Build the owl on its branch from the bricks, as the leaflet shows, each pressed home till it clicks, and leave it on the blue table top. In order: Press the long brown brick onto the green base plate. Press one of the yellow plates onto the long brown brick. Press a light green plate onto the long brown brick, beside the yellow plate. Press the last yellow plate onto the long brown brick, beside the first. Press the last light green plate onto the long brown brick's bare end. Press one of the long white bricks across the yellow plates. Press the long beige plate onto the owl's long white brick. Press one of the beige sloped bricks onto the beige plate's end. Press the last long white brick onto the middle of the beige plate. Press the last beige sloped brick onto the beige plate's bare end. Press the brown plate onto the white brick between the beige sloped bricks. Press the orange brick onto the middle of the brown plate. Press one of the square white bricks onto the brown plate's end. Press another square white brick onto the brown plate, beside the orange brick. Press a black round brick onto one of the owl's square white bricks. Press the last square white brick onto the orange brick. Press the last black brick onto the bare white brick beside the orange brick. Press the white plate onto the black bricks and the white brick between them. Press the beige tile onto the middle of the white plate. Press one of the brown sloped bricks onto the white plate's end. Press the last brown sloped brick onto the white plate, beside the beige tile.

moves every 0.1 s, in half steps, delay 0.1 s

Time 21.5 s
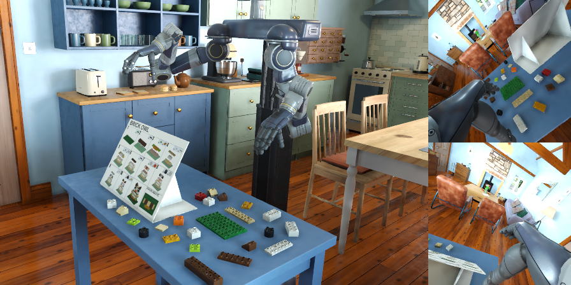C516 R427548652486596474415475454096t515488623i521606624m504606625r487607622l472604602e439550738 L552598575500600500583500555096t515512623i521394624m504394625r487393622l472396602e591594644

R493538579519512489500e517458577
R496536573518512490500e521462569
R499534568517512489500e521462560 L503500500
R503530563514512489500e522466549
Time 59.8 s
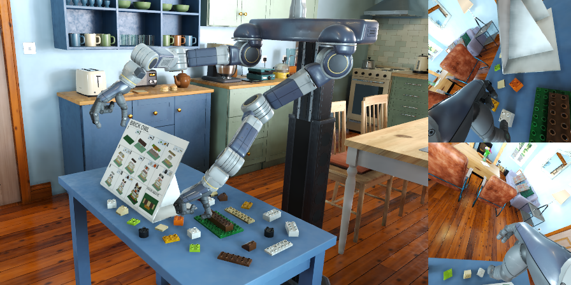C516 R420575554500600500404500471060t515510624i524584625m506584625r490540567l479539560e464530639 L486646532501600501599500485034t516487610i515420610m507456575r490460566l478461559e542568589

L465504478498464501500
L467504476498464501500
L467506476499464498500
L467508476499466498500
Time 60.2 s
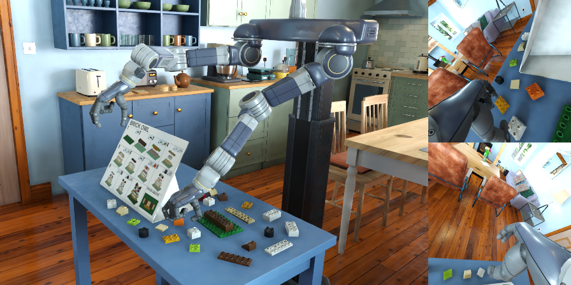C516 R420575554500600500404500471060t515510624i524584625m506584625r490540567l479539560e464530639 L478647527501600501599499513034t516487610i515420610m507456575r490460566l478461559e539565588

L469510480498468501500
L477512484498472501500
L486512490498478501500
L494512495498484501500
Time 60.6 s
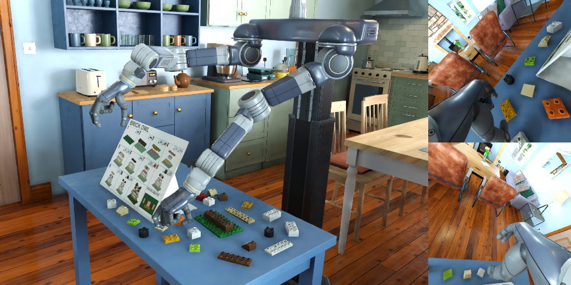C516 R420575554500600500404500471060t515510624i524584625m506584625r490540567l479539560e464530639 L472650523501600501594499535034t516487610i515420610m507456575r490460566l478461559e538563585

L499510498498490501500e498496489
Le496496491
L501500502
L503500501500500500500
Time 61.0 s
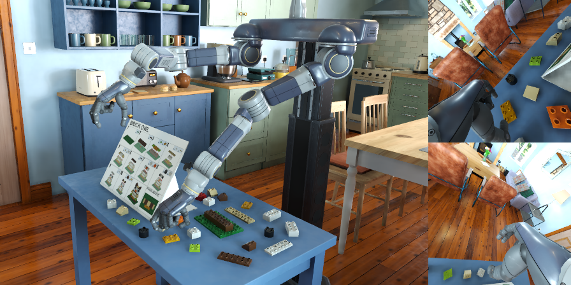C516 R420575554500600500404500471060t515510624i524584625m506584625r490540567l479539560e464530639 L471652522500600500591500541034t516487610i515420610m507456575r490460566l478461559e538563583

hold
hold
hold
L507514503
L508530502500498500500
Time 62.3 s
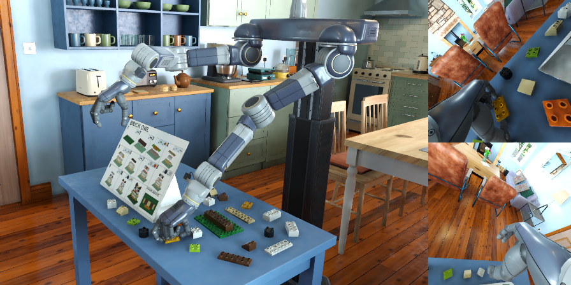C516 R420575554500600500404500471060t515510624i524584625m506584625r490540567l479539560e464530639 L471660522500600500591500542034t515487609i515420610m507456575r490460566l478461559e540567578

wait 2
Lt501491497i501508498
Lt500496499i500502499
Lt500494499i501506499m500500497r500500498l501499498
Lt500491499i501508498r500500497
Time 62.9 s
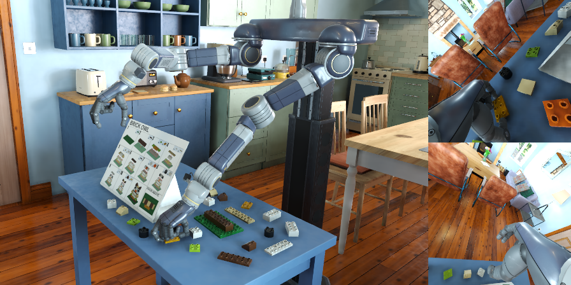C516 R420575554500600500404500471060t515510624i524584625m506584625r490540567l479539560e464530639 L471661522500600500591500542028t516483607i516424608m507456575r490460566l478461559e541567578

L508492502t500490499i501509498m500500497r500500497l501499497
L512470499500498500500t502488496i502512496m500500497r500500497
L527454494500496500500t502488496m500500497r500500497l500500498
L555454489500496500500m500500497r500500497l500500498e493486546
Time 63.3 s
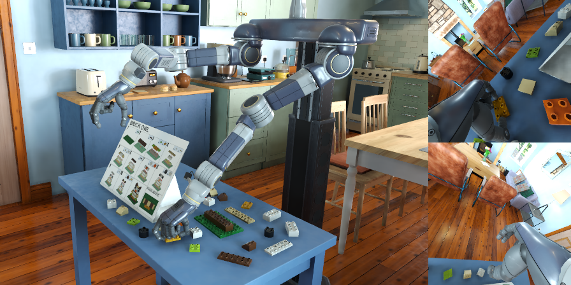C516 R420575554500600500404500471060t515510624i524584625m506584625r490540567l479539560e464530639 L472658522500600500590500543026t516481608i516425608m507456571r490460563l479460556e540566581

L577464489500494500500m500500497r500500497l500500498
L589474495500494500500
L594482506502494499500t500488496m500500497r500499497l500499498
L592486522502494499500e525514555
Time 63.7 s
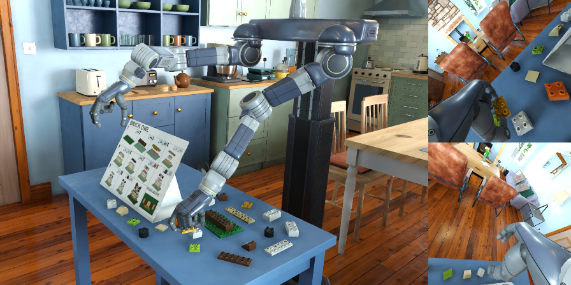C516 R420575554500600500404500471060t515510624i524584625m506584625r490540567l479539560e464530639 L487650520500600499589500546026t517481607i516425608m507456567r490460559l479460554e541566593

L583492540500494500500m500500497l500499498e529510565
L570496561500494500500m500499498r500499499
L555500577502494499500
L535502587502492499500
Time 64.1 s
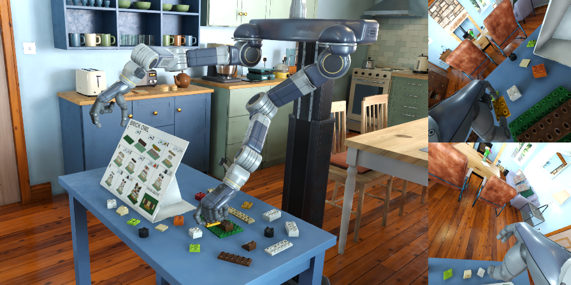C516 R420575554500600500404500471060t515510624i524584625m506584625r490540567l479539560e464530639 L504648528499600499586501550026t517481607i516425608m507456563r490459557l478459551e549569608

L521504587502492499500r499499499e524472568
L510506578502494499500e517466554
L503506561
L500506543502498499500
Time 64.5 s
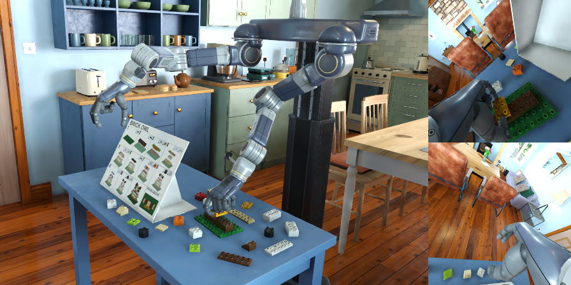C516 R420575554500600500404500471060t515510624i524584625m506584625r490540567l479539560e464530639 L509649546499600500583501555027t517481607i516425608m507455563r490458556l478459551e556565624

L499504527
L498502516
L500502507
hold
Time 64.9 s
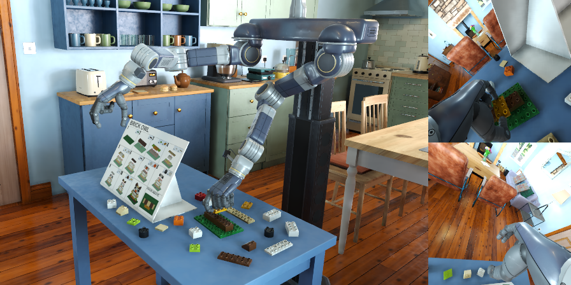C516 R420575554500600500404500471060t515510624i524584625m506584625r490540567l479539560e464530639 L509650553500600500583500556027t517481607i516425608m507455563r490458556l478459551e558562628

L503500501500498500500
hold
L501498502500500500500
hold
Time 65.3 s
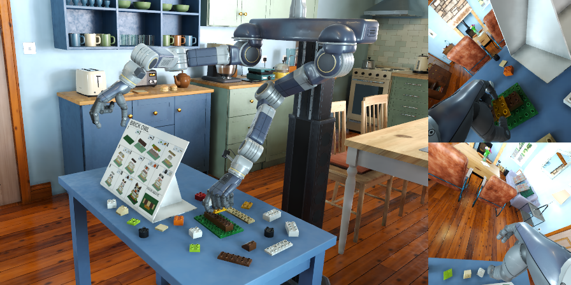C516 R420575554500600500404500471060t515510624i524584625m506584625r490540567l479539560e464530639 L509650553500600500582500557027t517481607i516425608m507455563r490458556l478459551e558561628

hold
hold
L503502498510502508500
L504502495517504515500
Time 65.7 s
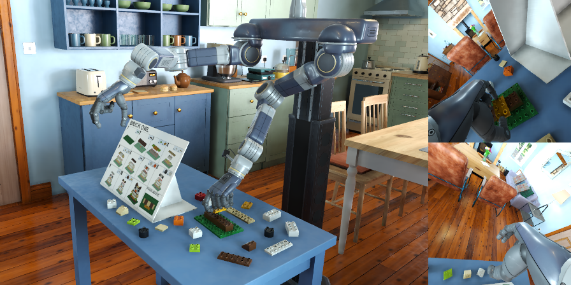C516 R420575554500600500404500471060t515510624i524584625m506584625r490540567l479539560e464530639 L508650553499600501583500556027t517481607i516425608m507455563r490458556l478459551e557561628

L503502493521504517500
L501502494521502517500
L502506496512502511500
L503510501
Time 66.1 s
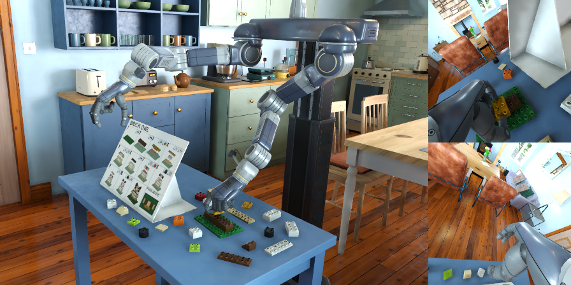C516 R420575554500600500404500471060t515510624i524584625m506584625r490540567l479539560e464530639 L508651553488598516584501554027t517481607i516425608m507455563r490458556l478459551e560569623

L503510501501500502500
L503508501
L503506501
L503506501
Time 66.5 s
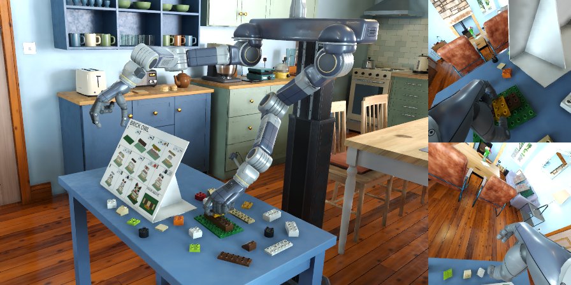C516 R420575554500600500404500471060t515510624i524584625m506584625r490540567l479539560e464530639 L508653553487598517584502554027t517481607i516425608m507455563r490458556l478459551e561571622

hold
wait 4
Lt500482494i503518493
Lt501478492i504522490r500499500
L502506499t501477492
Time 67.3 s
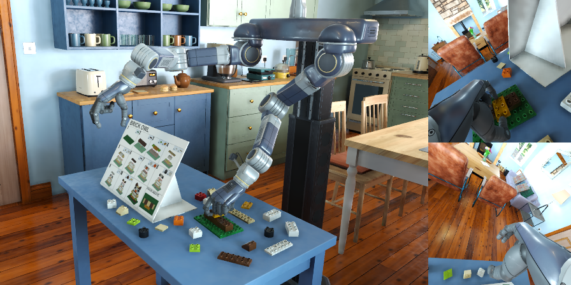C516 R420575554500600500404500471060t515510624i524584625m506584625r490540567l479539560e464530639 L508653553487598517584502554027t517481607i517425608m507455563r490458556l478459551e561571622

L503512501
L503516501t500477491
L503520501
L503522501
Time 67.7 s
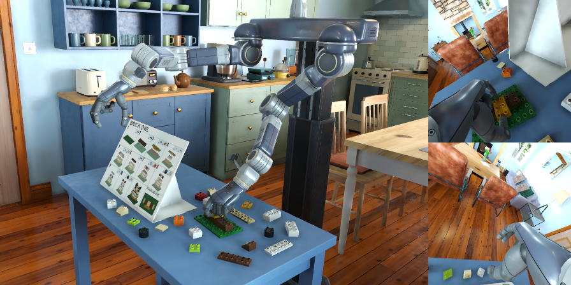C516 R420575554500600500404500471060t515510624i524584625m506584625r490540567l479539560e464530639 L508654553486598516584503554027t517481608i517425607m507455563r490457556l478459551e561572621

L503526501t501477491e496506491
hold
L501522502
L501510502
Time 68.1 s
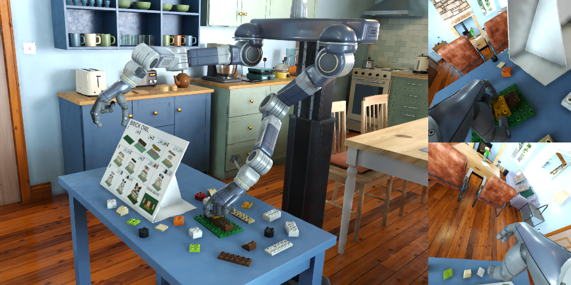C516 R420575554500600500404500471060t515510624i524584625m506584625r490540567l479539560e465530638 L508654553486598516584503554027t518481606i518424606m507455563r490457556l478459551e561572621

L503500501
L503500501
hold
L504500502
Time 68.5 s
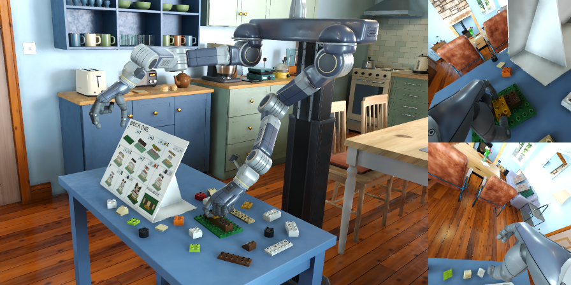C516 R420575554500600500404500471060t515510624i524584625m506584625r490540567l479539560e464530639 L508654553487598517584502554027t518481608i517424607m507455563r490457556l478459551e560572621

hold
Lt500482494i502517494
Lt500494498i501506498
L502500499t500501500i500499500
Lt500502500i500498500
Lt498503501i499496503
L502498499t499505500i499495505
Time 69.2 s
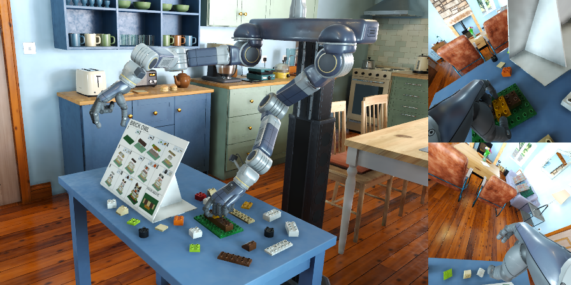C516 R420575554500600500404500471060t515510624i524584625m506584625r490540567l479539560e464530639 L508654553487598517584502554028t518482607i517423607m507455563r490457556l478459551e561571621

L503496498t498507504i499496505m500501505r500502503l500500503
L501482494500502500500t499504504m500502507r500501503l500501503
L497470488497506499500i499500501m500501507r500502506l501502506
L486474466496514498500t499500501m500500506r500501505
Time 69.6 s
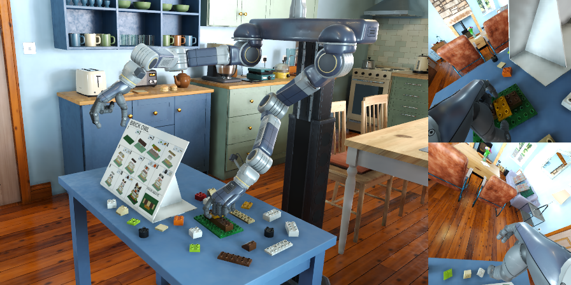C516 R420575554500600500404500471060t515510624i524584625m506584625r490540567l479539560e464530639 L508653552487598517584502554037t516489611i516418613m507456568r490458559l478459553e560571621

L475486442492520496500r500500504l500500503
L470494428491524494500r500500502l500500502e470524424
L471498425492528496500r500500502e467520416
L470500424491528497500e469514412
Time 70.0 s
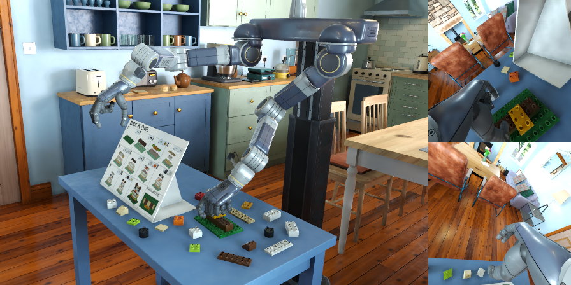C516 R420575554500600500404500471060t515510624i524584625m506584625r490540567l479539560e464530639 L503649541493599513591501541036t515489612i515418613m507457573r490459564l478460558e555574611

L471500425489526498500m500500501l501500501e473508410
L471500425489526498500e474500409
L472502427489526498500e476494405
L474504433490524500500e482490413
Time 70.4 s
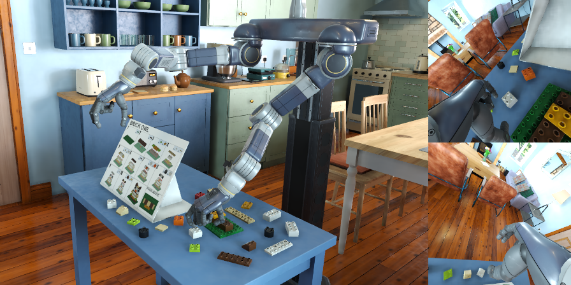C516 R420575554500600500404500471060t515510624i524584625m506584625r490540567l479539560e464530639 L496649524498600507598500521036t515489612i515418613m507457574r490459565l479461560e549576591

L479504444491520501500e487488424
L485504460493514500500
L489502473496508501500
L495502486497506502500
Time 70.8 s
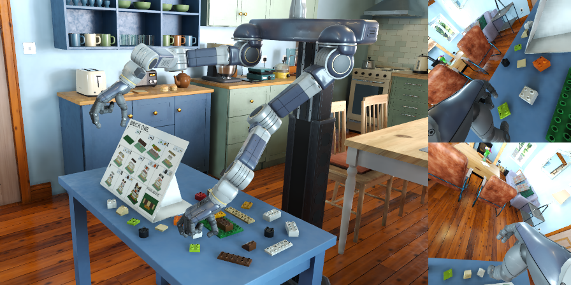C516 R420575554500600500404500471060t515510624i524584625m506584625r490540567l479539560e464530639 L491651511500600501600500506036t515489612i515418613m507457574r490459566l479461560e546574575

L498502494
hold
hold
hold
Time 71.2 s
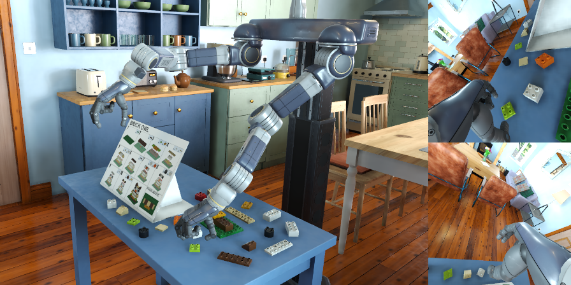C516 R420575554500600500404500471060t515510624i524584625m506584625r490540567l479539560e464530639 L490652509500600500600500503036t515489612i515418613m507457574r490459566l479461560e546573571

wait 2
L502514503499500498500t501495495i501505495
L502530503
L504536502t501496496
L503534501t500496498i500503499
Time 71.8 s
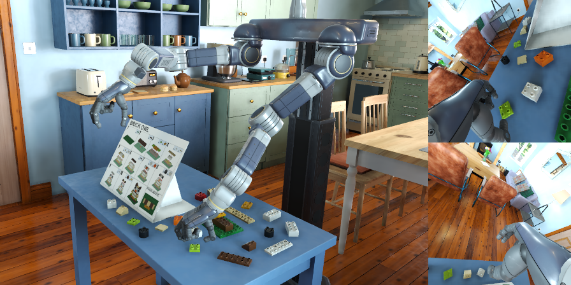C516 R420575554500600500404500471060t515510624i524584625m506584625r490540567l479539560e464530639 L490655509500600500600500503030t516485608i516423609m507457574r490459566l479461560e547574570

L501526502i500503499
L501514502500500500500t500491498i501509497m500500497r500500498l500500498
L503506501t500498500i500503499m499500500r500501500l500500499
L503502501t501501501i500498501r500501501l500500501
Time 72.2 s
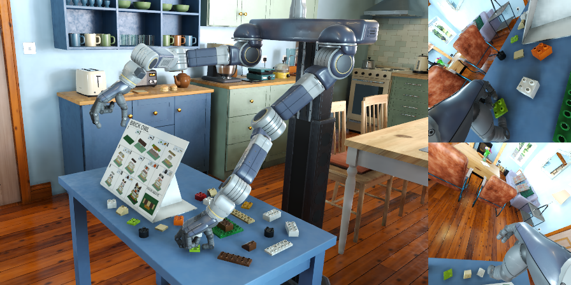C516 R420575554500600500404500471060t515510624i524584625m506584625r490540567l479539560e464530639 L490661509501600500600499503022t516479606i517428607m507456574r490459565l479461559e549575567

Ll500500501
hold
Lt500502500i499497501
hold
Lt500496500i500503501
Lt501489500i501511501
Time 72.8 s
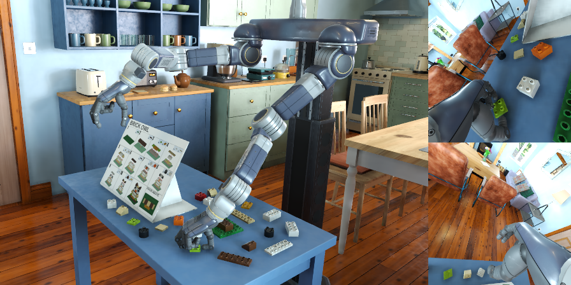C516 R420575554500600500404500471060t515510624i524584625m506584625r490540567l479539560e464530639 L490661509500600500600500503024t517480606i517427607m506457574r490460566l478461559e549575567

hold
L504502502t501493500
Lt500499498i501502498m501500499r500500499
Lt500495496i501506496m501500497r500500497l501500497
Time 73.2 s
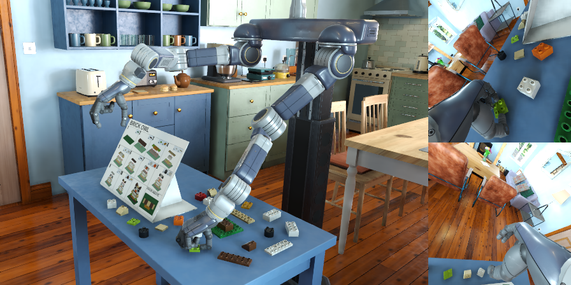C516 R420575554500600500404500471060t515510624i524584625m506584625r490540567l479539560e464530639 L490661509500600500600500503015t517475608i517432608m506457574r490460566l478461559e549575567

L506500501t501492496i502510495
L513482501500498500500i501509497m500500497r500500497
L526464502500496500500t501489496i502512496m500500497r500500497l501500498
L552460506500492500500t500489496m500500497l501500498e499506549
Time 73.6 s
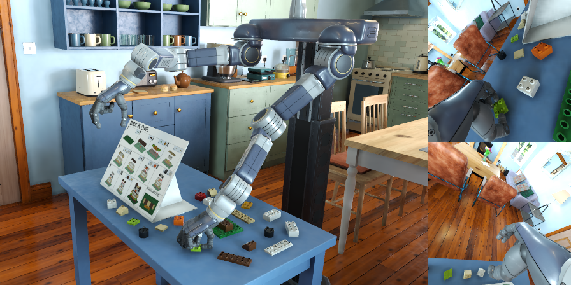C516 R420575554500600500404500471060t515510624i524584625m506584625r490540567l479539560e464530639 L491660509500600500600500503016t518475607i517433607m507457571r490460563l479461557e549575568

L579466509500486500500m500500497r500500497l500500498e508514558
L596472512500484500500m500500497l500500498e519522557
L602478515502484499500m500500497r500499497l500500498e529524553
L604480521502484499500e532524551
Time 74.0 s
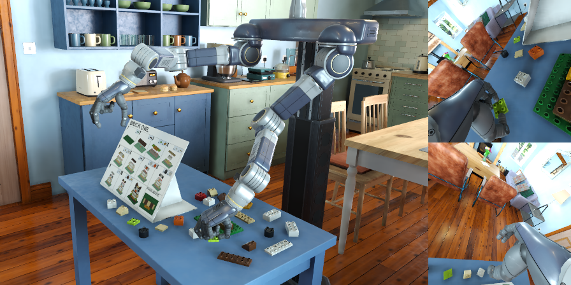C516 R420575554500600500404500471060t515510624i524584625m506584625r490540567l479539560e464530639 L506652510500600499599500512015t517475607i517433608m507456567r490460560l479461554e551579581

L601482528502484499500m500499497r500499498l500499498e533522552
L596484539502484499500e534516557
L588484551502484499500e529504565
L563484571500484500500r500499499l500499499e515484579
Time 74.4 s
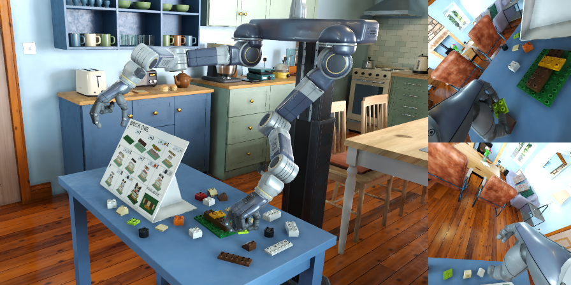C516 R420575554500600500404500471060t515510624i524584625m506584625r490540567l479539560e464530639 L528648516500600499597500524016t517475607i517433608m507456563r490459557l479460552e559584594

L531486588500484500500e500462592
L491492593502484499500e487444591
L457498590503484498500r499498500l500499500e482432580
L434502581503484498500e480428567
